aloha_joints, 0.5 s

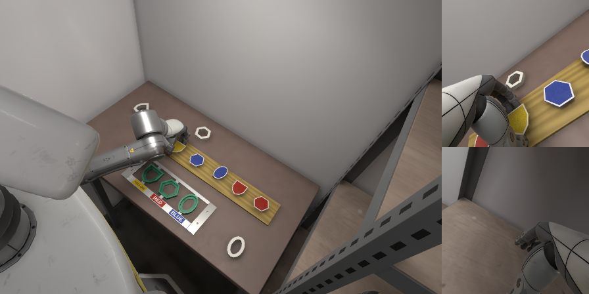R joints 10 54 -3 119 43 -80 28, 578 -455 220, 0 0 -100, 100 0 0, 104, tips 9 -10 133, 25 112 135, 7 113 135, -11 113 131. L joints -5 23 -20 118 -1 -74 36, 498 299 25, 0 0 -100, -99 -16 0, 50, tips 13 -17 134, 25 -83 136, 7 -83 136, -11 -43 71. Torso joints 872. Camera 117 -184 869, 48 36 -80, 70 -70 10
[-0.081, 0.399, -0.344, 2.061, -0.023, -1.297, 0.634, 0.48, 0.013, -0.017, 0.134, 0.025, -0.083, 0.136, 0.007, -0.083, 0.136, -0.011, -0.043, 0.071, 0.181, 0.946, -0.060, 2.069, 0.758, -1.394, 0.491, 1.00, 0.009, -0.010, 0.133, 0.025, 0.112, 0.135, 0.007, 0.113, 0.135, -0.011, 0.113, 0.131, 0.872]

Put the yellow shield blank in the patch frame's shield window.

[-0.094, 0.408, -0.339, 2.166, -0.017, -1.387, 0.631, 0.45, 0.013, -0.019, 0.134, 0.025, -0.082, 0.136, 0.007, -0.082, 0.136, -0.011, -0.043, 0.070, 0.180, 0.946, -0.059, 2.071, 0.758, -1.395, 0.491, 1.00, 0.009, -0.010, 0.133, 0.025, 0.112, 0.135, 0.007, 0.113, 0.135, -0.011, 0.113, 0.131, 0.872]
